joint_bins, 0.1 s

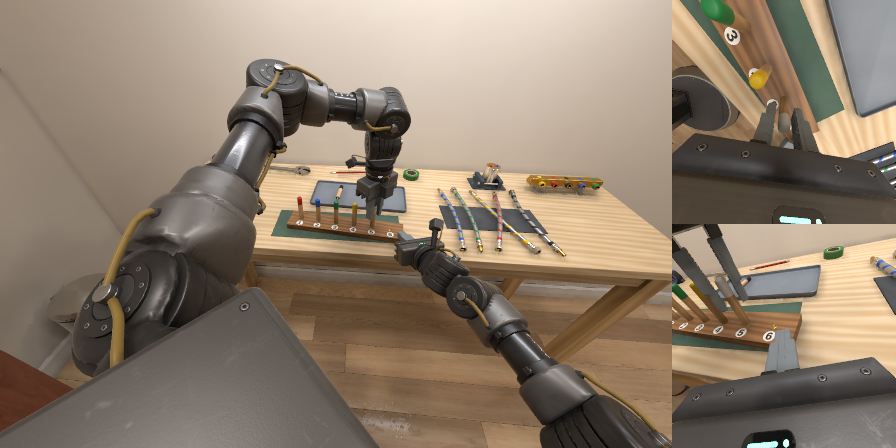R joints 60 -21 -80 49 -10 -14 -122, 593 354 33, 45 83 -33, 88 -47 0, 0. L joints 112 45 -123 81 -75 17 34, 566 444 75, 0 0 -100, 100 -1 0, 23. Torso joints 649. Camera 103 64 534, 49 58 -65, 76 -64 0

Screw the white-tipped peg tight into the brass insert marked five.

128 128 128 128 128 128 128 0 127 128 129 127 127 128 169 53 128
